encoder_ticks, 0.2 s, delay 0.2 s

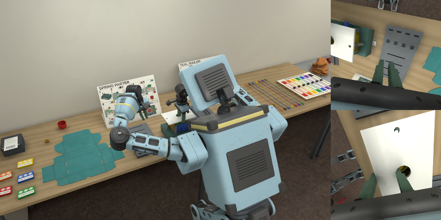R joints 136 -1 -88 86 -76 93 -2, 439 89 956, 0 -1 -100, 100 -1 0, 45. L joints 144 65 -90 103 115 -98 42, 473 323 1018, -1 -25 -97, 0 97 -25, 12. Torso joints 328. Base. Camera -766 738 2002, 74 -33 -58, -42 -91 -1
3600,2034,1048,3029,1180,3109,2030,45,3684,2789,1028,3222,3358,937,2530,12,328,0,0,2048

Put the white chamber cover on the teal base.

3591,2032,1042,3028,1175,3105,2029,31,3683,2788,1028,3221,3358,937,2529,12,328,0,0,2048
